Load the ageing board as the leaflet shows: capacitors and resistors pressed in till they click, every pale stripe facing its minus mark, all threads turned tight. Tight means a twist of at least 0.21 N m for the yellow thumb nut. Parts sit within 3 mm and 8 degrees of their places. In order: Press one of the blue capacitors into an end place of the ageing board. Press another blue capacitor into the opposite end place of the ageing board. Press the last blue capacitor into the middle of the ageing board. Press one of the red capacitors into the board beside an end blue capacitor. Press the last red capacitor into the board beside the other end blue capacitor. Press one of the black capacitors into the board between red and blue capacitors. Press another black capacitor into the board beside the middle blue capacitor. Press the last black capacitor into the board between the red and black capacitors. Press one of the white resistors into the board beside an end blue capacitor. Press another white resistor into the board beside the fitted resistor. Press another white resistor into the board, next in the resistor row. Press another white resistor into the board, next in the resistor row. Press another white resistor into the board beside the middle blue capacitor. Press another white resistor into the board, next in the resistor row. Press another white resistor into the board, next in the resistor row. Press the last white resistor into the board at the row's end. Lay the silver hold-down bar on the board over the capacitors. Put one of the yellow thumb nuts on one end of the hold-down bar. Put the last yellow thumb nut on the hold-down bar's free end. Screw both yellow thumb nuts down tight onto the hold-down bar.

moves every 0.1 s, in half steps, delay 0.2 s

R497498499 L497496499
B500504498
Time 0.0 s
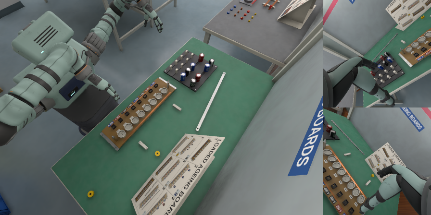C564 R437640337500600500587500451080t513490603i518589604m503590605e385595280 L481642447500600500413500550081t513510603i518411604m503410605e421644499

B500515492
B500529484
B500542477
B500552473
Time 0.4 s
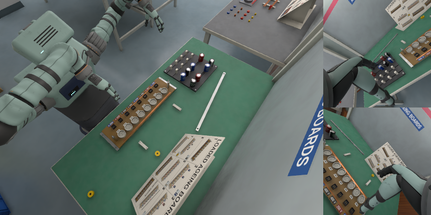C564 R438640338500600501586500449080t513490603i518589604m503590605e386595282 L484641447500600501414500551081t513510603i518411604m503410605e424644501

B501557470
B501557469
B501554471
B501547475
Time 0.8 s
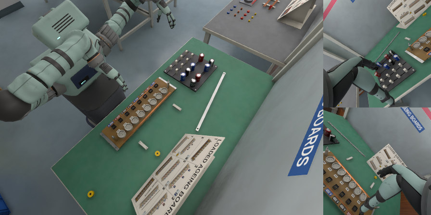C564 R446640352500600500581500442080t513490603i518589604m503590605e388595298 L501642457500600500419500558081t513510603i518411604m503410605e443644513

B500536481
B500522488
hold
hold
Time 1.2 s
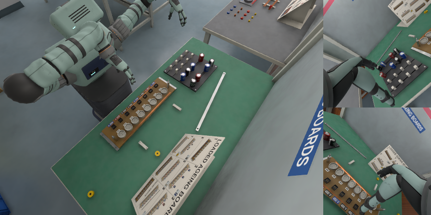C564 R454640361499600500577500436080t513490603i518589604m503590605e391595312 L516643462499600500423500564081t513510603i518411604m503410605e464644523

hold
hold
hold
hold
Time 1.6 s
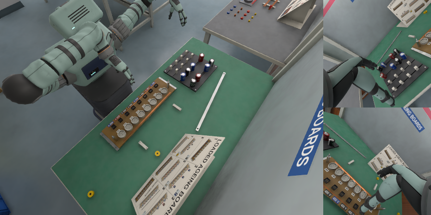C564 R453640360500600500577500436080t513490603i518589604m503590605e392595314 L515642461500600500423500564081t513510603i518411604m503410605e466644523

hold
hold
hold
hold
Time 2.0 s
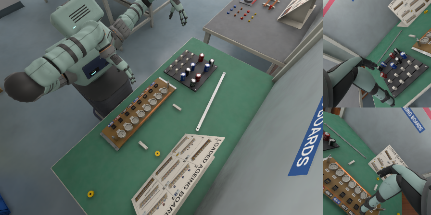C564 R454640361500600500577500436080t513490603i518589604m503590605e392595314 L516642462500600500423500564081t513510603i518411604m503410605e466644524

hold
R497498502503500501500
R494502502508502502500
R489508502515506505500
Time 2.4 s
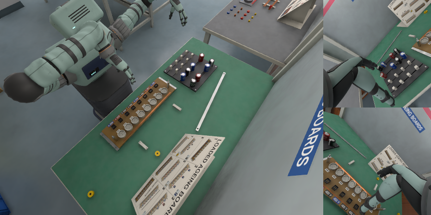C564 R453640361500600500577501436080t513490603i518589604m503590605e392595314 L516642462500600500423500564081t513510603i518411604m503410605e466644524

R486512507522508507500e497514485
R483512511531510511500e496516483
R480512513538512514500e494526473
R477512515544516517500e494532468
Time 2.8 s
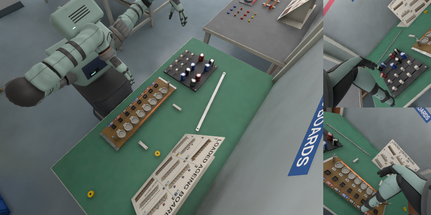C564 R451643363495599514574513434080t513490603i518589604m503590605e392598312 L516642462500600500423500564081t513510603i518411604m503410605e466644524

R474510519553520518500e491538465
R472504523559524521500e489542464
R469496525564528525500e485548462
R469484525570532531500e478552459
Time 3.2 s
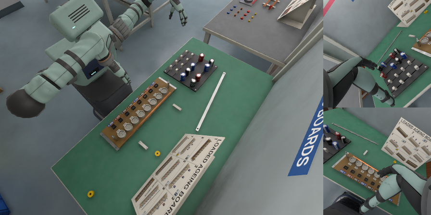C564 R447645368488586549561546435080t513490603i518589604m503590605e390604305 L516642462500600500423500564081t513510603i518411604m503410605e465644524

R471470521575536537500e475552461
R475458516579542541500e468556461
R481444508583546546500e463560462
R486430493588546555500e460566464
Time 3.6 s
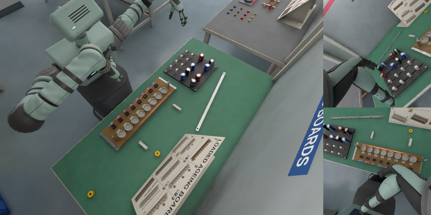C564 R441640374490546588530586459080t513490603i518589604m503590605e385614297 L516642462500600500423500564081t513510603i518411604m503410605e465644524

R494418476591548560500e448562467
R504414455594548567500e446562473
R511412433596544574500e440558477
R518416410599542579500e437552484
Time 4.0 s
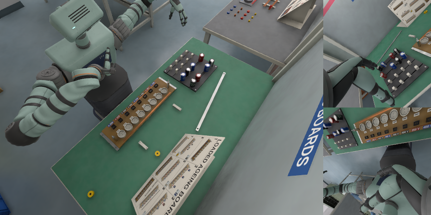C564 R440622372520483596484597520080t513490603i518589604m503590605e375627289 L516642462500600500423500564081t513510603i518411604m503410605e465644524

R521424389604538583500e430550488
R522440369607534583500e429548494
R524458353610528584500e426534500
R520478344614522583500e425526506
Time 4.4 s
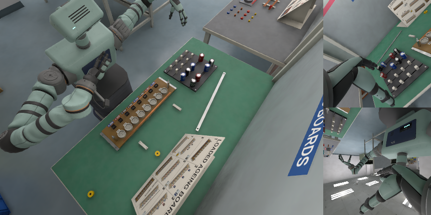C564 R446604350569452554458534584080t513490603i518589604m503590605e361637286 L516642462500600500423500564081t513510603i518411604m503410605e465644524

R513498341617520581500e430524510
R510520340620518577500e432516513
R509542346619522575500e443506516
R506560362610528574500e452506515
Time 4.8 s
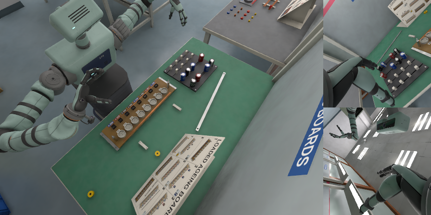C564 R451603314598482508482437576080t513490603i518589604m503590605e344642287 L516642462500600500423500564081t513510603i518411604m503410605e465644524

R500570390588530569500e469510508
R494570418564530561500e483518504 Le502498499
R487564432546532556500e491520501
R472558446533528555500e497520499
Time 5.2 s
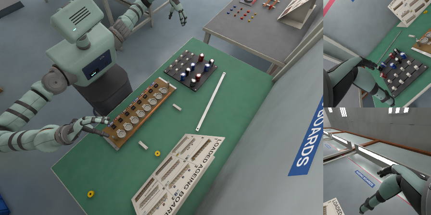C564 R452619286593536494536407511080t513490603i518589604m503590605e334642290 L516642462500600500423500564081t513510603i518411604m503410605e466645523

R462564456529528552500e499522498
R454558463527528549500e496514501
R448554467523526547500e496516501
R439548473521524546500e496514501
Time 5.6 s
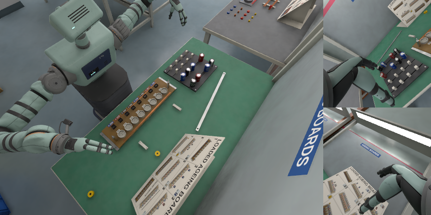C564 R446634275570571491568430478080t513490603i518589604m503590605e332646291 L516642462500600500423500564081t513510603i518411604m503410605e465644524

R435542478518522543500e500510500
R433536482516520540500e500510500
R432532484512518537500e500512500
R434528486511518536500e500508500
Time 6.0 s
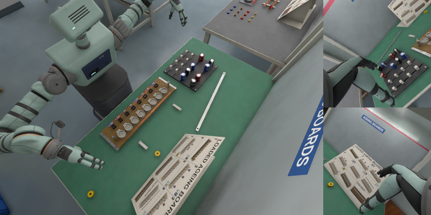C564 R433645269543590495580459456080t513490603i518589604m503590605e330649291 L516642462500600500423500564081t513510603i518411604m503410605e465644524

R436520487509516532500e500504500
R440516489506514527500e498504501
R447512492504512524500e498502501
R452508493503510522500e500502500
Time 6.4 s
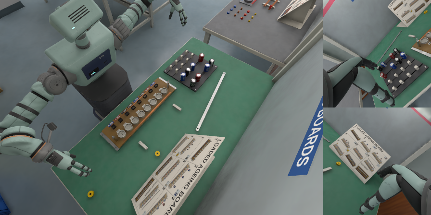C564 R418652266520598499581483444080t513490603i518589604m503590605e329652291 L516642462500600500423500564081t513510603i518411604m503410605e465644524

R457506492501508521500e500500500
R465502494501506516500e500498500
R473500496500504512500
R482500498500504507500e500500500
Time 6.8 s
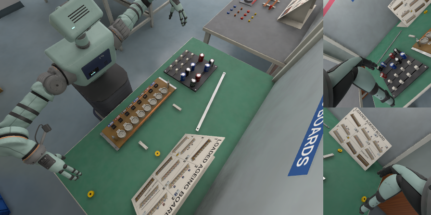C564 R408654265505600500578496438080t513490603i518589604m503590605e328653292 L516642462500600500423500564081t513510603i518411604m503410605e465644524

R487498499e502504499
R493498500499500503500e502502499
hold
hold
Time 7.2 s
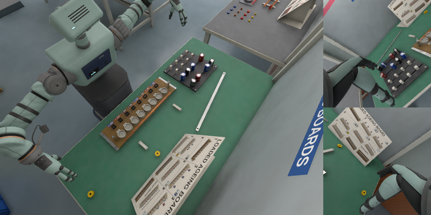C564 R404655264501600500577500436080t513490603i518589604m503590605e328654292 L516642462500600500423500564081t513510603i518411604m503410605e465644524

hold
hold
hold
R497496502
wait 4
Li501500500
Lm501500500
Li502500500m502500500
hold
hold
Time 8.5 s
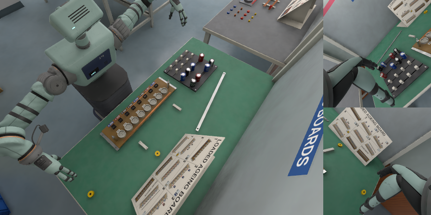C564 R404654264500600500577500436080t513490603i518589604m503590605e328653292 L516642462500600500423500564081t513510603i519411604m504410605e465644524

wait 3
L498498501
L504502499498500501500
L513512494497498502500e516512492
L526522488495498503500e527526487
R499496503 L535528480495498503500e536532481
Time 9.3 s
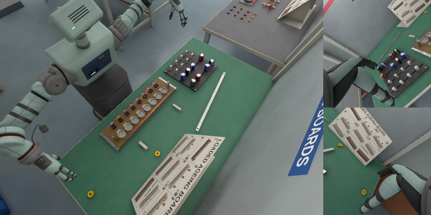C564 R404654264500600500577500436080t513490603i518589604m503590605e328653292 L517643461499600499423500564081t513510603i520411604m505410605e466644524

L541534471495498503500e543532474
Re502502499 L546538461495498503500e547534469
Re502504499 L547540451e550534463
Re500502500 L547538443497500499500e554530458
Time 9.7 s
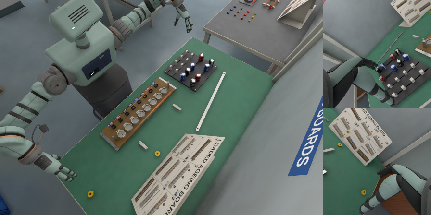C564 R404654264500600500577500436080t513490603i518589604m503590605e328653292 L525650456496600496422499563081t513510603i520411604m505410605e473650520

L545532437499502498500e551520454
L541526438502502496500e549512454
L534520439504502495500e546510453
L529514445503500493500e539508458
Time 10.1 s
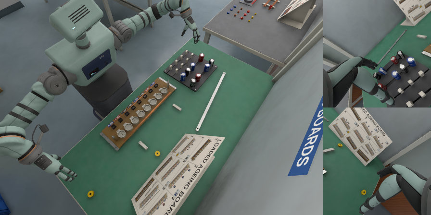C564 R404654264500600500577500436080t513490603i518589604m503590605e328653292 L536659442495600495423499563081t513510603i520411604m505410605e484656511

L524506456503500493500e533502462
L515502469503500493500e521498474
L507500481501500494500e514500481
R497498502 L503498493
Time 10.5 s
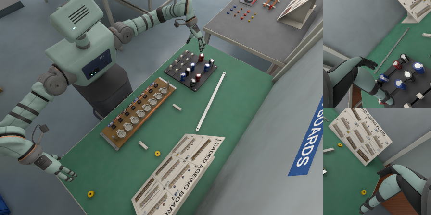C564 R404654264500600500577500436080t513490603i518589604m503590605e328653292 L542662431498600500423499564081t513510603i520411604m505410605e493656502

hold
L498498501
L498498501500500500500
Li500501500
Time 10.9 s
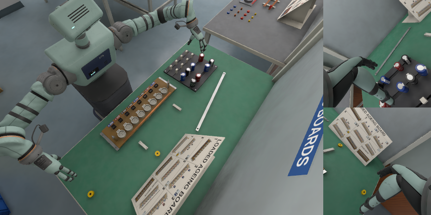C564 R404654264500600500577500436080t513490603i518589604m503590605e328653292 L543662430500600500423500564081t513510603i520411604m505410605e494656500

L498508501500496500500t500494501i500509501m500506500
L500526500500492500500t500489501i500514501m500512500
L504546499500478500500t500488501i500514501m500512500
L507564500500460500500t500488500i500512500m500512500e497518502
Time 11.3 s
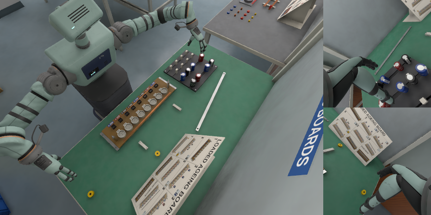C564 R404654264500600500577500436080t513490603i518589604m503590605e328653292 L543664429500600500421500562079t513507604i520417605m505414605e494656500

L504572499500448500500t500489500i500504500m500512500e498512501
L503574501500446500500t500495500i500503500m500505500e500504500
L502566499499456498500t500495500i500503500m500505500e505504492
L500552500499474498500t500496500i500502500m500502500e503512493
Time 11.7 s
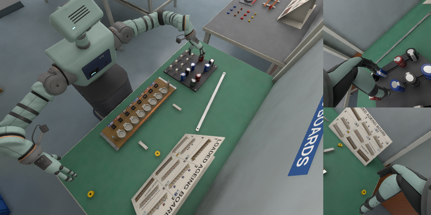C564 R404654264500600500577500436080t513490603i518589604m503590605e328653292 L545679429499600500406499534051t513493605i520429606m505429605e493660501

L498532501500488500500t501485498i500507499m500507498e503516493
Lt500498500i500501500m500501500e502508496
L497500502t500489498i500507499m500506499
Lt499505501i500498500m500498501
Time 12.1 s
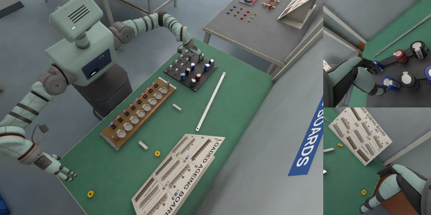C564 R404654264500600500577500436080t513490603i518589604m503590605e328653292 L545689429499600500401499517037t513484604i520434605m505434604e493662500

hold
Lt500507501
L499496503
L498494504
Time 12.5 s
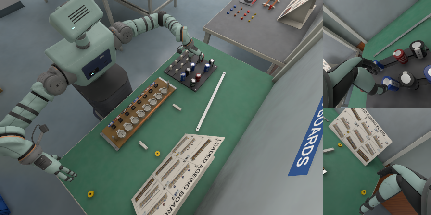C564 R404654264500600500577500436080t513490603i518589604m503590605e328653292 L545689429500600500402500517040t512486605i520434605m505433605e493662500

L498494504
hold
hold
hold
L497516502
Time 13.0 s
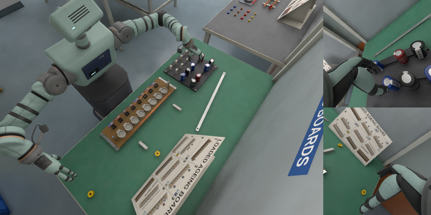C564 R404654264500600500577500436080t513490603i518589604m503590605e328653292 L545689429500600500402500517043t513488605i520433605m505433605e493661501

L494532502499498498500
L497536502
L499534503
L498526501
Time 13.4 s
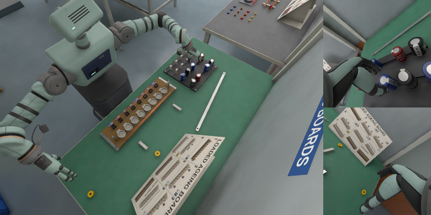C564 R404654264500600500577500436080t513490603i518589604m503590605e328653292 L545694429500600500401500517043t513488605i520433605m505433605e492664501

L498514501
hold
hold
hold
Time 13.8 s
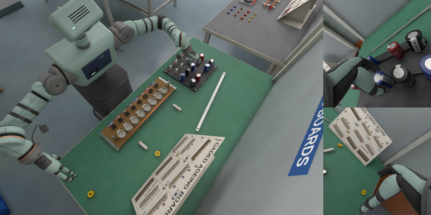C564 R404654264500600500577500436080t513490603i518589604m503590605e328653292 L545699429500600500401500517043t513488605i520433605m505433605e491668501

Lt500494500i500505500m500505500
hold
Lt500494500i500505500m500505500
Lt500495500i500505500m500505500
Lt500495500i500504500m500505500
L498498501t500501500i500499500m500503500
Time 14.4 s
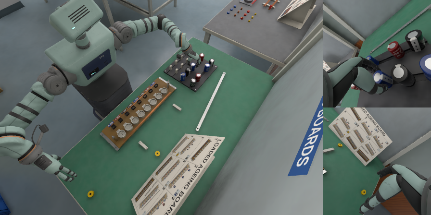C564 R404654264500600500577500436080t513490603i518589604m503590605e328653292 L545699429500600500401500517033t513483605i520437605m505437605e491668501

Lt501488497i499505499m500505498
Lt502476492i499511497m500510496
Lt503467487i498516496m499514494
Lt503469488m499515494
